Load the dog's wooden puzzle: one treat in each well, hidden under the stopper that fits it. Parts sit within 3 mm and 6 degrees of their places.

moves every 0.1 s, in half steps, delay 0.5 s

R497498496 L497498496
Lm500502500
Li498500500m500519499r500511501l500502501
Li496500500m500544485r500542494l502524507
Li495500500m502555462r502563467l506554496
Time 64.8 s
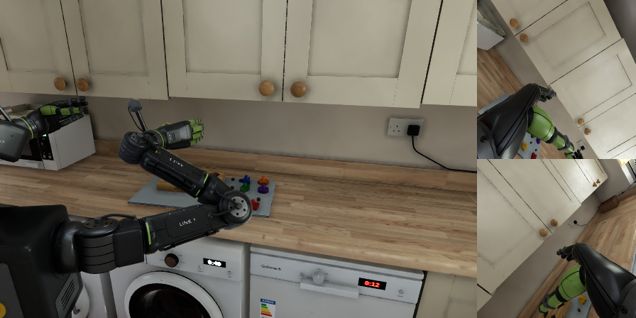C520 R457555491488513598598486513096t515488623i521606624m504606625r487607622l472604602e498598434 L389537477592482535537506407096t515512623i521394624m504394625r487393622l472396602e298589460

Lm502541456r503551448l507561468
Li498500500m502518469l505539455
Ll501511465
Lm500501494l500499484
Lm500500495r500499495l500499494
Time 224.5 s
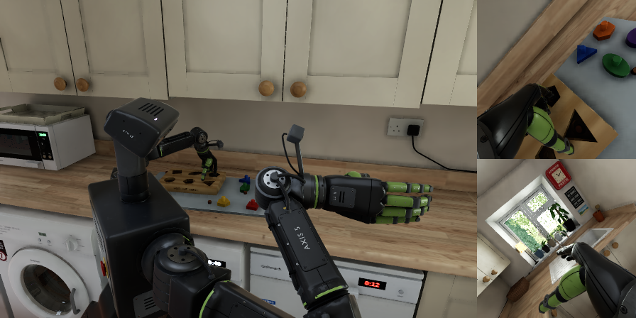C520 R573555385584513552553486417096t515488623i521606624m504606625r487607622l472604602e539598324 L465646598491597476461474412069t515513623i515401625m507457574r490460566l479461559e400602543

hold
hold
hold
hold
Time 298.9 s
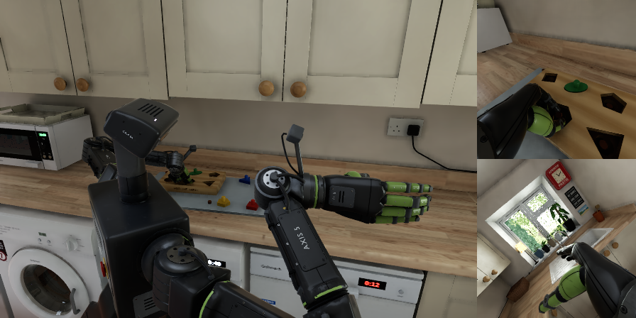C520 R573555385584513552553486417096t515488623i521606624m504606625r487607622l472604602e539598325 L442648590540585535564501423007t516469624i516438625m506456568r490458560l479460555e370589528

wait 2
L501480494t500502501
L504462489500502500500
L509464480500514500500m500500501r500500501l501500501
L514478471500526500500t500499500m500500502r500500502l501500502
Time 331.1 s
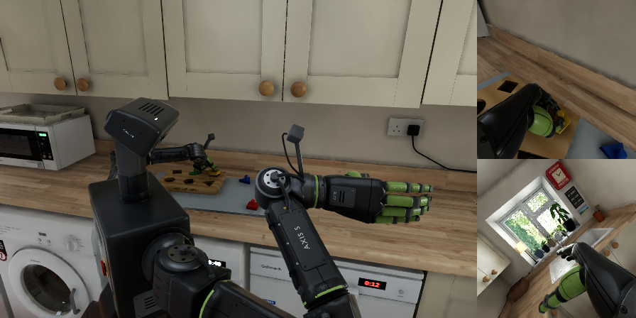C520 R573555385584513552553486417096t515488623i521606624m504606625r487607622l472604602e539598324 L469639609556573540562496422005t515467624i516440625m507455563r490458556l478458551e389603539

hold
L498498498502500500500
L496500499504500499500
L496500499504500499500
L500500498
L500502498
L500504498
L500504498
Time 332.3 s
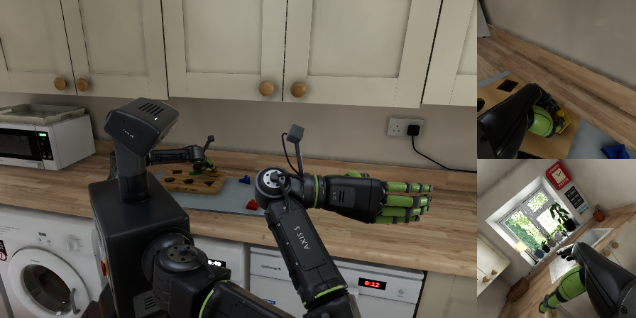C520 R573555385584513552553486417096t515488623i521606624m504606625r487607622l472604602e539598324 L469640609556571542562498422005t515467624i516440625m507455563r490458556l478458551e389603539

L498508498
hold
L500500498
hold
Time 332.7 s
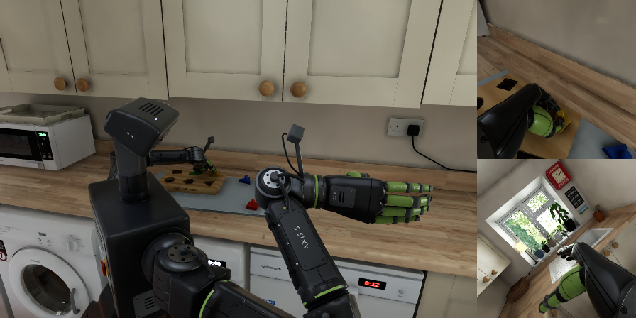C520 R573555385584513552553486417096t515488623i521606624m504606625r487607622l472604602e539598324 L469642609556571542562498422005t515467624i516440625m507455563r490458556l478458551e389604539

hold
L500500498t500495499i500506499
L500502498t499500500i500501500
Lt500502500i500498500
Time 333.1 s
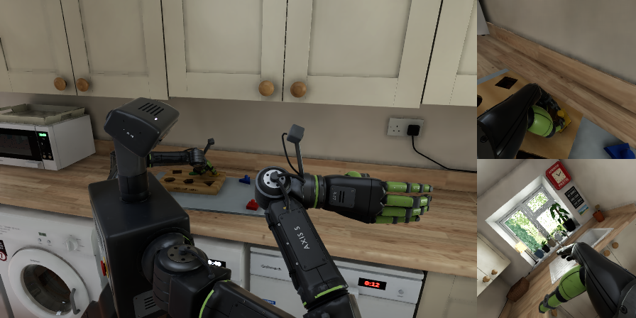C520 R573555385584513552553486417096t515488623i521606624m504606625r487607622l472604602e539598324 L469643609556571542562498422005t516468624i516440625m507455563r490458556l478458551e389604539

Lt500504500i500496500
Lt500506500i500493500m500500502r500501502l500501501
Li499493500m500503504r500503503l500502505
Li499496500m500500505r500501506l500501504
Lm500500506r500501504l501502504
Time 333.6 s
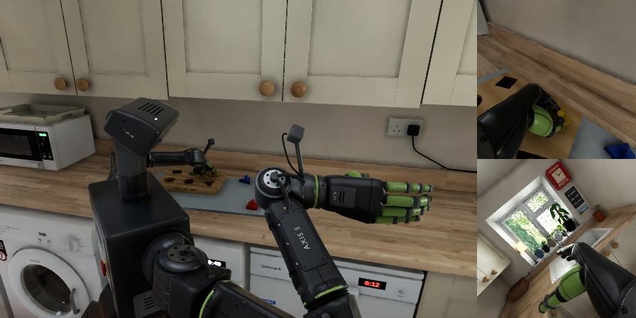C520 R573555385584513552553486417096t515488623i521606624m504606625r487607622l472604602e539598324 L469644609556571542562498422006t516468624i516440626m507455562r490458556l478458551e389604539

L500496498t500503500i500496500m500500503r500500503l501501504
L502480498t500503500i500495499m500500502r500500502l501501504
L509464494i500496500m500500502r500500502
L536462486502500502500i500499500m500500505r500500502
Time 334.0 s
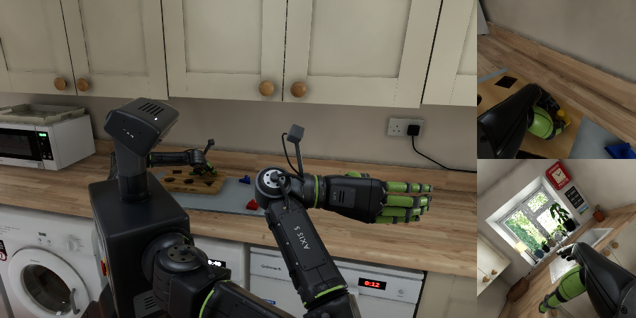C520 R573555385584513552553486417096t515488623i521606624m504606625r487607622l472604602e539598324 L469644609556571542562498422014t515474624i516434626m507456564r490459558l478459552e389604539

L565472475502498502500r500500502l500500501
L584484468504496499500r500500502
L590494467504496499500
L590506467504496501500
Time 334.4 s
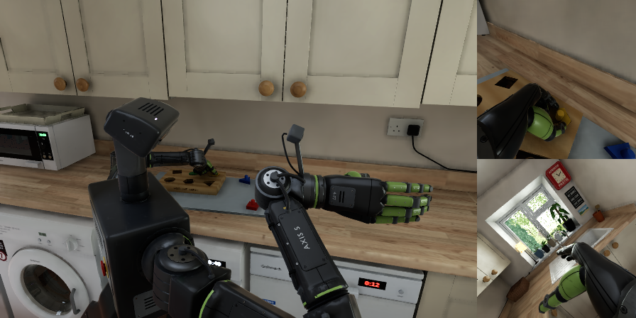C520 R573555385584513552553486417096t515488623i521606624m504606625r487607622l472604602e539598324 L469643609556571542562498422018t515476624i515429625m507456569r490460563l479461558e389604539

L584514468504496501500
L568516473504496499500
L549512480
L524506488
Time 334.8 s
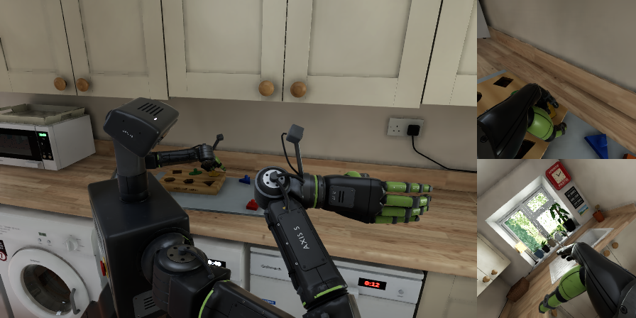C520 R573555385585513552553486417096t515488623i521606624m504606625r487607622l472604602e539598324 L481637605555571544563499423020t515477624i515428625m507456574r490460565l479461559e399608542

hold
L498498498
L498498500500500500500
hold
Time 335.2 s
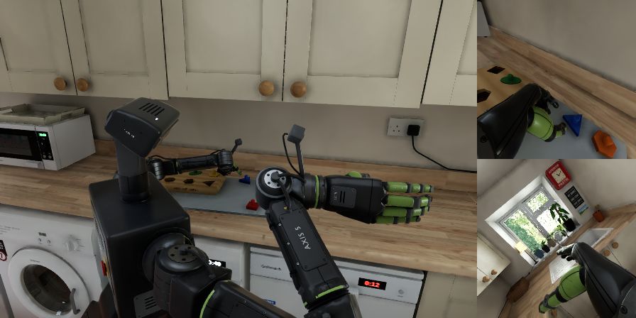C520 R573555385584513552553486417096t515488623i521606624m504606625r487607622l472604602e539598324 L499640599553570548566501425020t515477624i515428625m507456574r490460566l479461560e417616543

L500498498
hold
hold
hold
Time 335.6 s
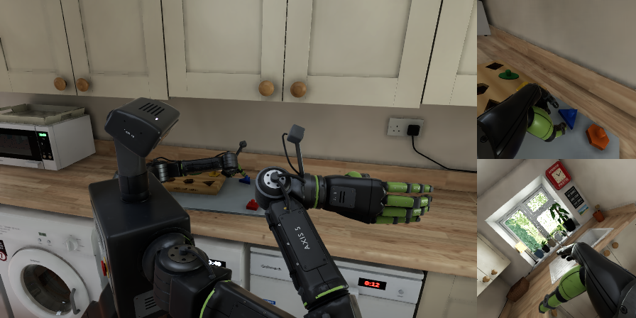C520 R573555385584513552553486417096t515488623i521606624m504606625r487607622l472604602e539598324 L503641598553570548566502425020t515478624i515428625m507456574r490460566l479461560e420617543

hold
hold
L496498501
hold
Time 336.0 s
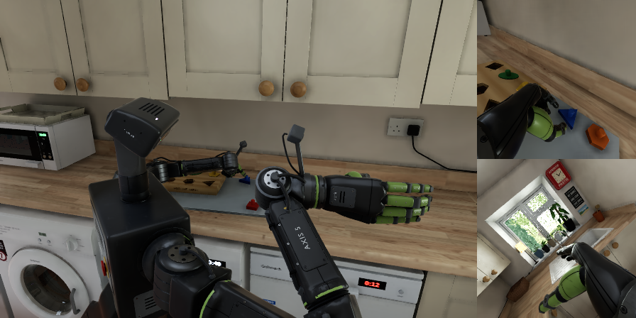C520 R573555385584513552553486417096t515488623i521606624m504606625r487607622l472604602e539598324 L503641598553570548566502425020t515478624i515428625m507456574r490460566l479461560e420617543

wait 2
L509508519500498500500e514498500
L518520538e528500499
L523526543
L523528541500500498500
L517524530
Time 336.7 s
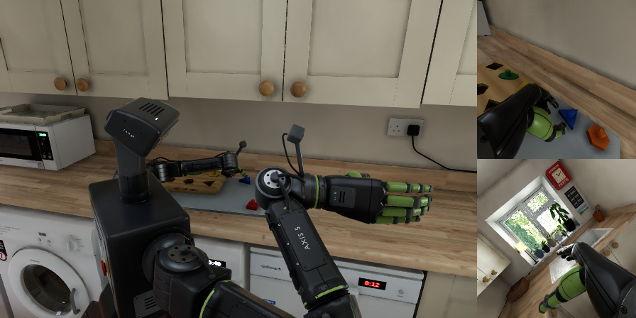C520 R573555385584513552553486417096t515488623i521606624m504606625r487607622l472604602e539598324 L502641598553570548566502425020t515478624i515428625m507456574r490460566l479461560e420617543

L511522516
L505512505
hold
L498498500
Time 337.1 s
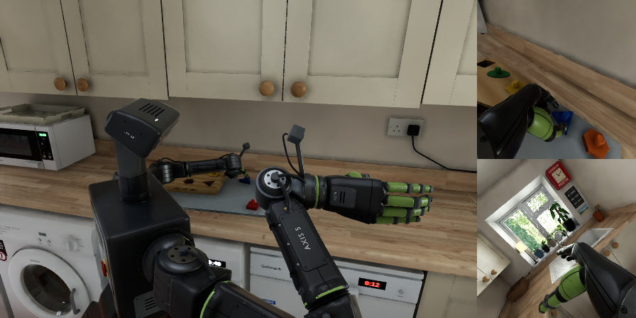C520 R573555385584513552553486417096t515488623i521606624m504606625r487607622l472604602e539598325 L506646605553570548567501425020t515478624i515428625m507456574r490460566l479461560e425617542

hold
hold
hold
hold
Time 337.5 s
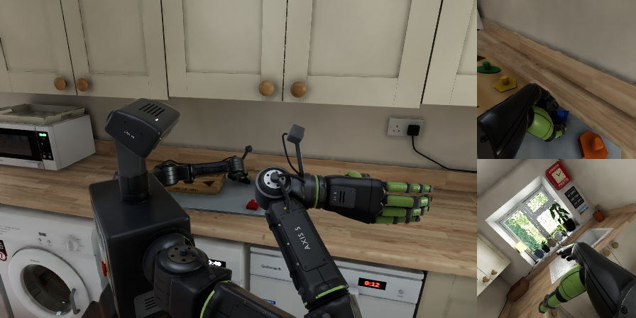C520 R573555385584513552553486417096t515488623i521606624m504606625r487607622l472604602e539598324 L509650609553570548567501425020t515478624i515428625m507456574r490460566l479461560e429619541

L500498498t500496500i500505500
L499498496
Lt500496500i500505500
Lt500496500i500505500
Lt500496500i500505500
Lt500496500i500505500
Lt500496500i500505500
L498494498t499496500i500505500
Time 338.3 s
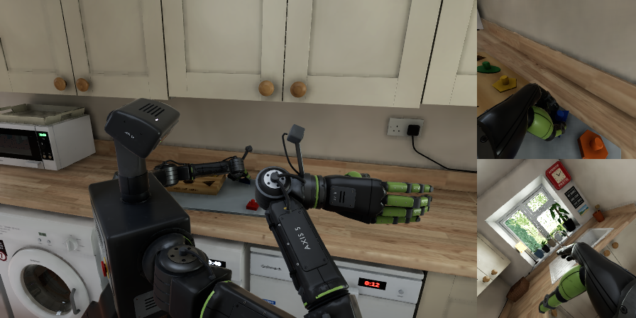C520 R573555385584513552553486417096t515488623i521606624m504606625r487607622l472604602e539598324 L509650609553570548567501425016t515475624i515431625m507456574r490460566l479461560e429619541

L495476497t499496500i500506500
L487454492500502500500t500498499i500504499
L462440480500510500500t501493498i501507497m500500498r500499498l500500498
L438436468500516500500t502489496i502511495m500500497r500500497l501500497
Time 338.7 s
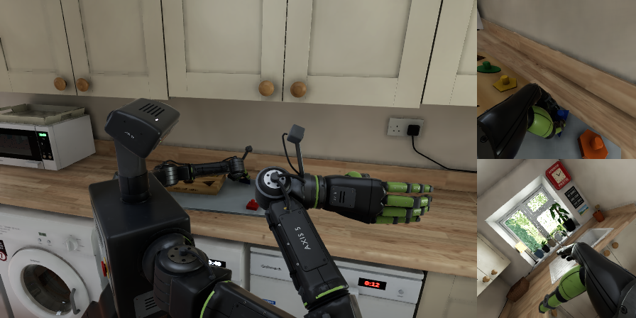C520 R573555385584513552553486417096t515488623i521606624m504606625r487607622l472604602e539598324 L509650609553570548567501425008t515470624i516437626m507456574r490460566l479461560e429619541

L416442459500520500500r500500497e383462505
L407456452500522500500t502488497m500500497r500500497l501499497e376452496
L404476449500522500500m500500497r500500497e370448483
L402494445500522500500m500500497r500500497l500500498
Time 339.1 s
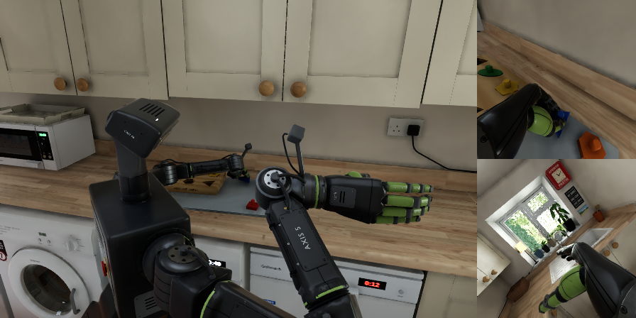C520 R573555385584513552553486417096t515488623i521606624m504606625r487607622l472604602e539598324 L508646608553570548566501425005t514469625i515440626m507456574r490460566l479461560e428618542

L402506445498522500500i502511497m500500497r500500497l500500498
L406508447498520498500
L419508452498518498500m500500497r500499497l500499498
L437508464498514500500
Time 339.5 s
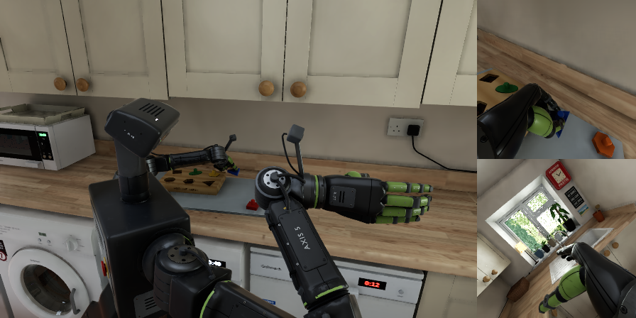C520 R573555385584513552553486417096t515488623i521606624m504606625r487607622l472604602e539598324 L492634600559569541556501417004t515468624i516441625m507456571r490460563l479461556e405610543

L466506479500508500500m500500497l500499498
hold
Lm500499498r499499499l500499499
hold
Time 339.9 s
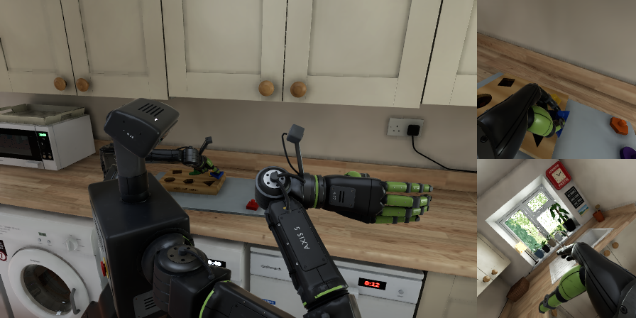C520 R573555385584513552553486417096t515488623i521606624m504606625r487607622l472604602e539598324 L472634588565569532543501410004t515467624i516440625m507456568r490460559l479460554e379596534

hold
Lm500500499r500498499
hold
hold
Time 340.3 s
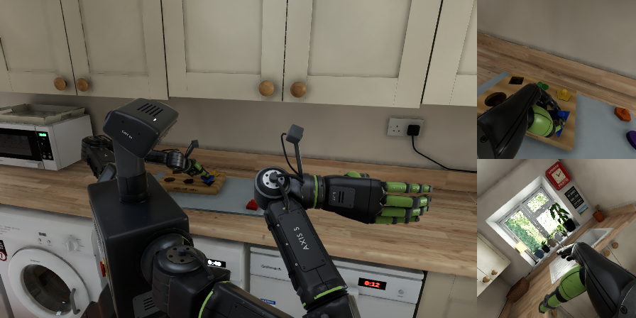C520 R573555385585513552553486417096t515488623i521606624m504606625r487607622l472604602e539598324 L464636582567569527536501407004t515467624i516441626m507456564r490459557l478459551e370588528

hold
hold
hold
L502498500
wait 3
L501506508498494500500
L505514515496490501500
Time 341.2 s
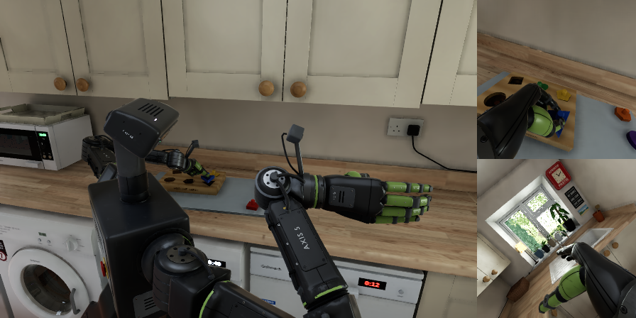C520 R573555385584513552553486417096t515488623i521606624m504606625r487607622l472604602e539598325 L464636583567569527536501407004t515467624i516441626m507455563r490457556l478458551e370588528

L506518513498492500500
L503518506500494500500t503489496
L500510502
hold
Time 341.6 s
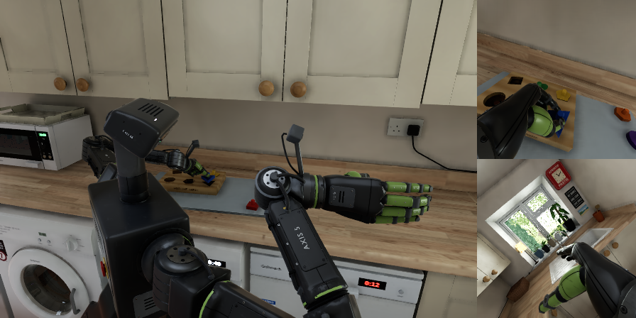C520 R573555385584513552553486417096t515488623i521606624m504606625r487607622l472604602e539598325 L464636583567569527537501407004t515467624i516441626m507455563r490457556l478458551e370588528

hold
hold
hold
hold
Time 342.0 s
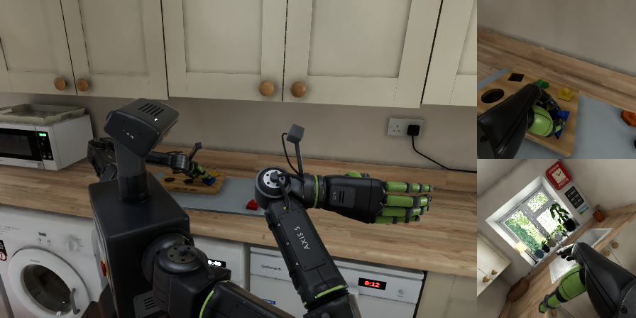C520 R573555385584513552553486417096t515488623i521606624m504606625r487607622l472604602e539598324 L465640586565570530542499409004t516467624i516441626m507455563r490457556l478458551e373591530

hold
L498498498502502502500t500490497
L496500499507504505500
L498502498507504505500
L500502498505502503500
L500502498
L500504498
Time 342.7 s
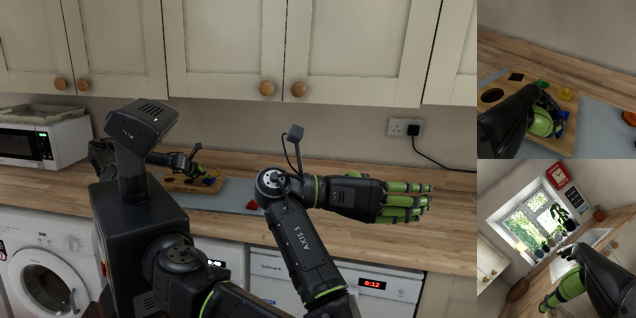C520 R573555385584513552553486417096t515488623i521606624m504606625r487607622l472604602e539598325 L465640586565570530542500409004t517467624i516440626m507455563r490457556l478458551e373591531

L500504498
L500504498
L500506500
L500508500
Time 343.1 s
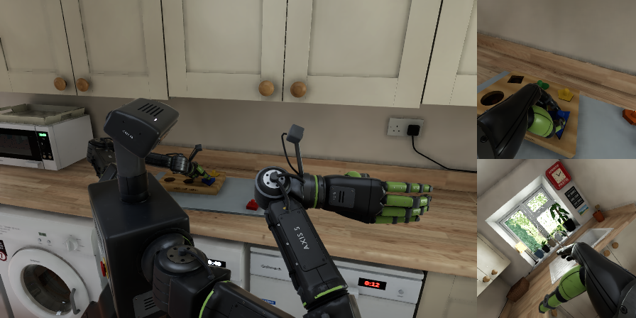C520 R573555385584513552553486417096t515488623i521606624m504606625r487607622l472604602e539598325 L465640586564571531540504408004t516467624i516440626m507455563r490457556l478458551e373591530

L500508498
L500506498
L500504500
L500502500
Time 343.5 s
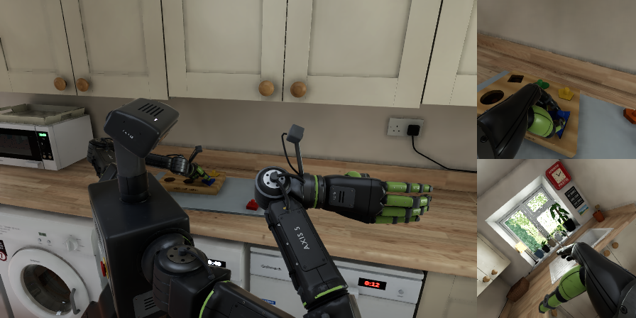C520 R573555385584513552553486417096t515488623i521606624m504606625r487607622l472604602e539598325 L465642586564571531540505408004t516467624i516440626m507455563r490457556l478458551e373591531

hold
hold
Lt501492498i501509497
L500500500t500497499i500503499
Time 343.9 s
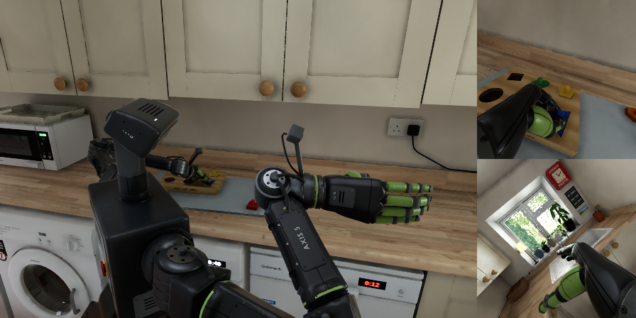C520 R573555385584513552553486417096t515488623i521606624m504606625r487607622l472604602e539598325 L465644586564571531540505408004t516467624i516440626m507455563r490457556l478458551e374592531

Lt500501500i500499500
Lt500503500i500497500
Lt500505500i500495500
Lt499507500i499491499m500501505r500502504l500501504
L500496498t499504501i499494500m500501504l500501503
Lm499502508r500502507l501502506
Lt499500500m499500506r500500504l500500503
Lm500500506r500500504l500500503
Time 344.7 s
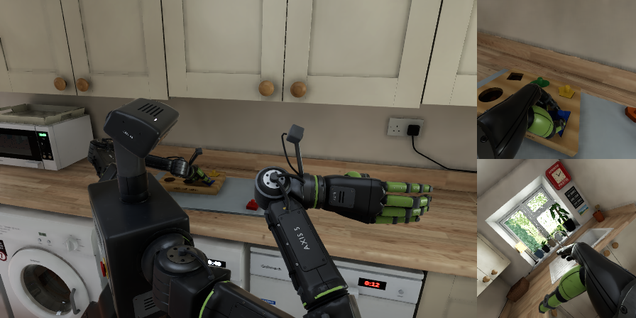C520 R573555385584513552553486417096t515488623i521606624m504606625r487607622l472604602e539598324 L465644586564571531540505408007t516469624i516439626m507455563r490457556l478458551e374592531

L502488500t500503500i500498500m500499503r500500502l500500502
L504472499t500503500m500500502r500500502
L525462502500498500500i500498500r500500502
L556466507500494498500m500500501l501500501
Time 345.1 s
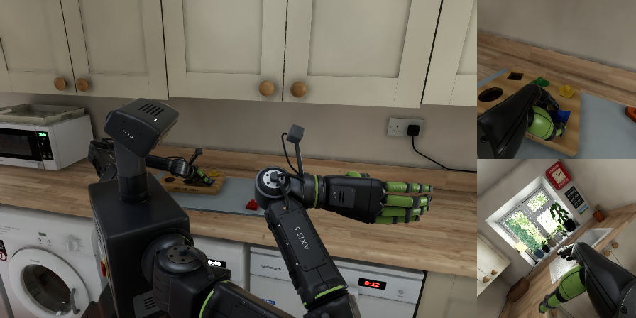C520 R573555385584513552553486417096t515488623i521606624m504606625r487607622l472604602e539598325 L465644586564571531540505408016t516475625i515431625m507457568r490459560l478460555e374592531

L583476511498492498500r500501501
L597484512498490498500l501501501
L601490512500490500500
L601494512500490500500
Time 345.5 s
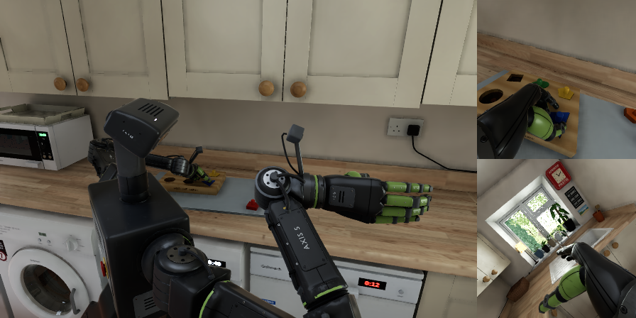C520 R573555385584513552553486417096t515488623i521606624m504606625r487607622l472604602e539598325 L465641586564571531540505408018t515477624i515430626m506457573r490459564l478460558e374592531

L599498510500490498500
L599504510500490498500e615540509
L595512511500488498500e614528502
L593516511500488498500e610522494
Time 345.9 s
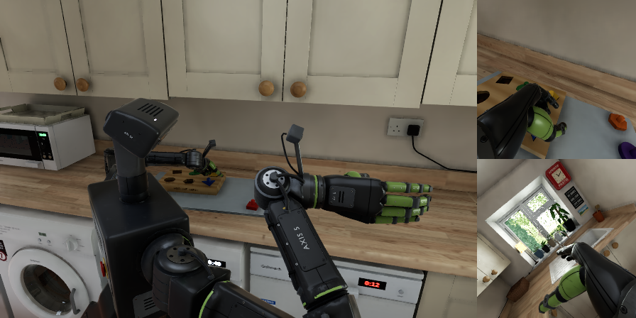C520 R573555385585513552553486417096t515488623i521606624m504606625r487607622l472604602e539598325 L481636588563570534545503411020t515477624i515429626m506457574r490460566l479461559e387603539

L583518509500490498500
L566514505
L541510503502496498500
L514502502
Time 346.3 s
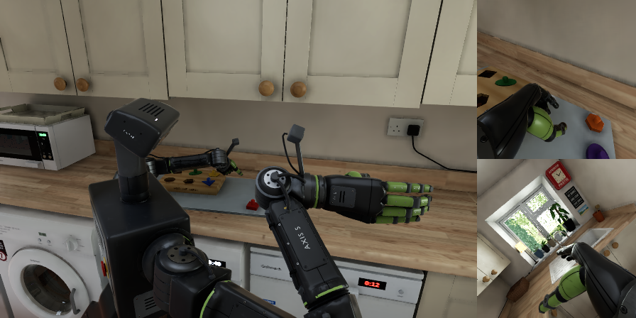C520 R573555385584513552553486417096t515488623i521606624m504606625r487607622l472604602e539598325 L502636592560570538551502414020t515477624i515429626m506457574r490460566l479461560e412615543

hold
L496498501500500500500
hold
hold
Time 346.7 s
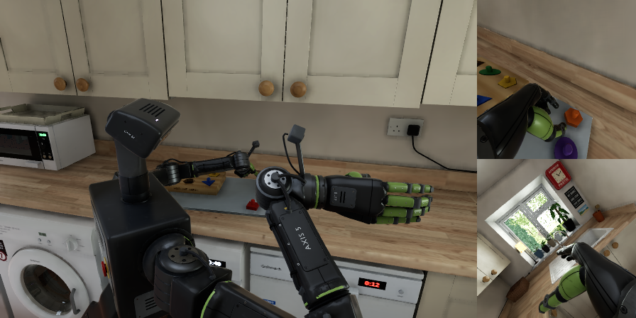C520 R574555385585513552553486417096t515488623i521606624m504606625r487607622l472604602e539598325 L521640594558570541557501418020t515477624i515429626m506457574r490460566l479461560e433618541

hold
hold
hold
hold
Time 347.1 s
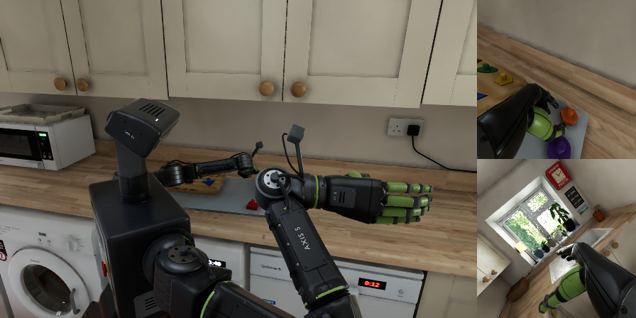C520 R573555385584513552553486417096t515488623i521606624m504606625r487607622l472604602e539598324 L522641595558570542558501419020t515477624i515429626m506457574r490460566l479461560e436619540

hold
L496496501
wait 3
L509508517
L522518535
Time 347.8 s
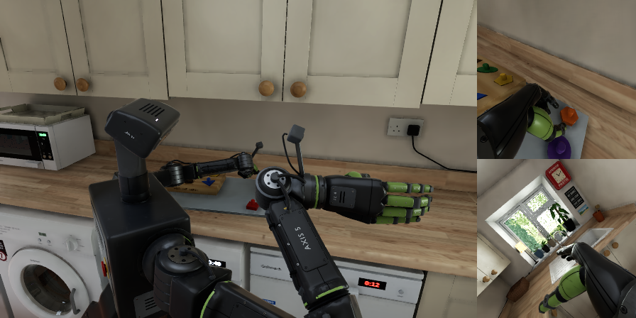C520 R573555385584513552553486417096t515488623i521606624m504606625r487607622l472604602e539598324 L523641595558570542558501419020t515477624i515429626m506457574r490460566l479461560e436619540

L527526540
L526528536502500498500
L519528527
L511524516
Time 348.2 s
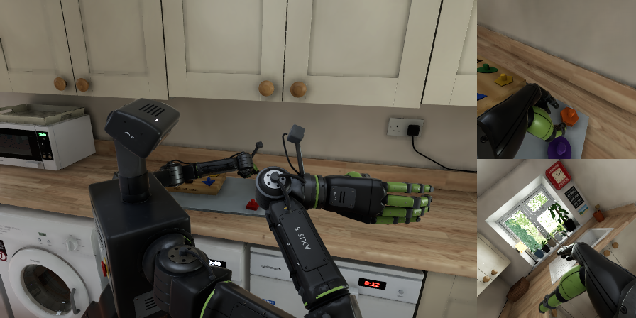C520 R573555385584513552553486417096t515488623i521606624m504606625r487607622l472604602e539598324 L522641595558570542558501419020t515477624i515429626m506457574r490460566l479461560e436619540

L505514507
hold
hold
hold
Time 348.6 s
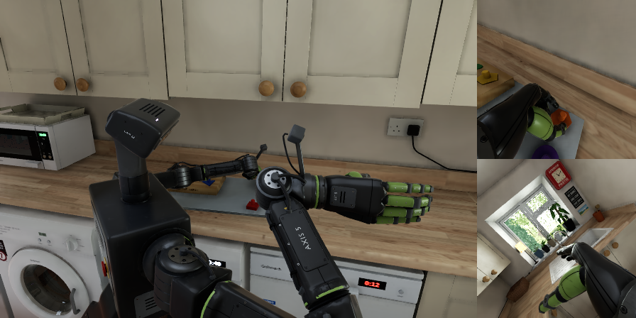C520 R573555385584513552553486417096t515488623i521606624m504606625r487607622l472604602e539598325 L528647604558569542558501419020t515477624i515429626m506457574r490460566l479461560e443620538

hold
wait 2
Lt500495500i500506500
hold
Li500506500
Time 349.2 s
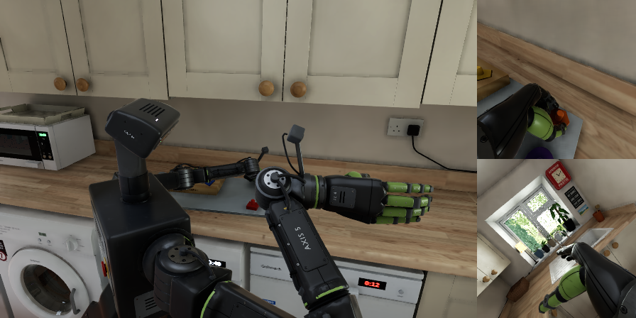C520 R573555385584513552553486417096t515488623i521606624m504606625r487607622l472604602e539598324 L530650605559569543558501419020t515477624i515429626m506457574r490460566l479461560e446621537

Lt500496500i500506500
Li500506500
Lt500496500i501506500
L498498498t500496500i501507500
Lt499499500i500503500
L494486499t500497499i500506498
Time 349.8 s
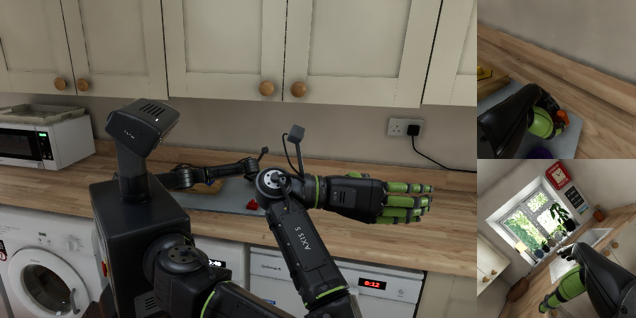C520 R573555385584513552553486417096t515488623i521606624m504606625r487607622l472604602e539598324 L530650605559569543558501419012t515473624i515435626m506457574r490460566l479461560e446621537

L489466498t500492497i501509496m500500497r500500497l500500498e493482509
L471444495t502489497i502510496l501500497
L441434487t502488497i502510497m500500497r500500497
L414434484500498500500t502488497i502511497m500500497r500500497l501499497
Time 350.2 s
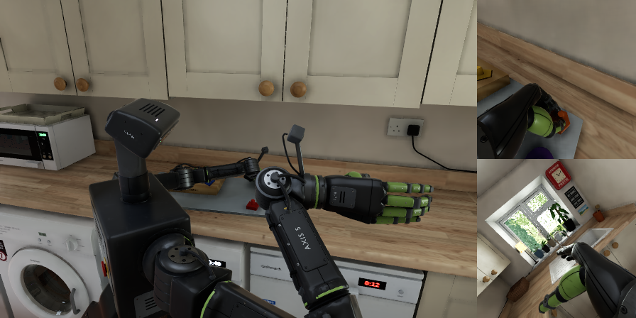C520 R573555385584513552553486417096t515488623i521606624m504606625r487607622l472604602e539598324 L530650605559569543558501419006t515470625i516440627m506457574r490460566l479461560e446621537

L402440482t501488497m500500497r500500497
L395454479m500500497r500500497l500500498e397474517
L391474477498500500500m500500497r500500497l500500498
L387486478
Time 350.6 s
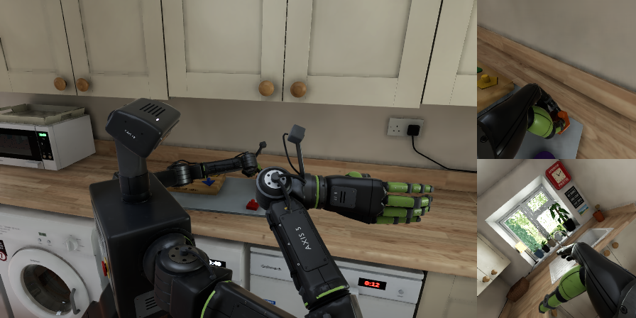C520 R574555385584513552553486417096t515488623i521606624m504606625r487607622l472604602e539598324 L526642604559569543558501419005t515470624i516442625m506456572r490460564l479461557e442618539

L385494478m500500497r500499497l500499498
L383498477
L385500476m500500497l500499498
L385502476500498500500
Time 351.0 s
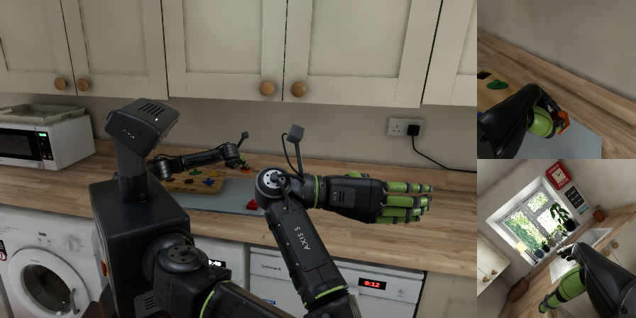C520 R573555385584513552553486417096t515488623i521606624m504606625r487607622l472604602e539598324 L505631600558569544559501419005t515469624i516442626m506456568r490460560l479461555e422614543

L387506476m500499498r499499499l500499499
L387510476e399420440
L389516476
L399518480t502488497r500498499
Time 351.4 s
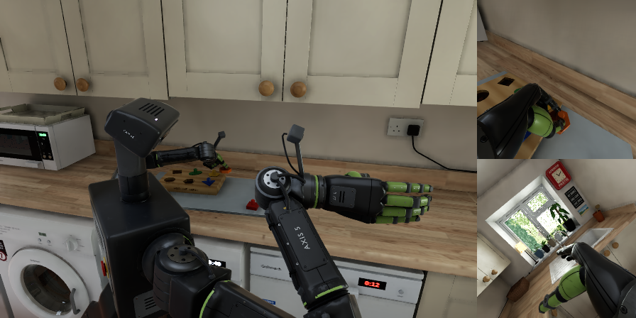C520 R573555385584513552553486417096t515488623i521606624m504606625r487607622l472604602e539598324 L480630595558569543559501419005t515469624i516442626m507456565r490459557l479460552e397607541

L420518483
L447512488
L477504494
L496500499
